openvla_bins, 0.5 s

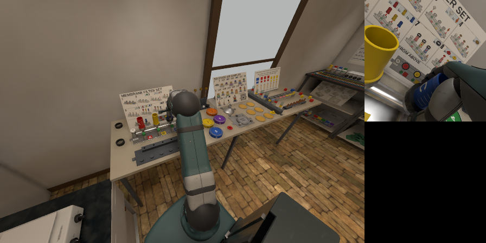R -100 -31 967, -1 74 67, -22 -65 72, 63, tips 15 8 124, 24 85 125, 6 86 125. Base. Head -38 41. Camera 709, 0 -76 -65

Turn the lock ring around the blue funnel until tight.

99 121 135 127 120 121 166 128 129 128 128 128 128 128 128 128 128 128 128 128 128
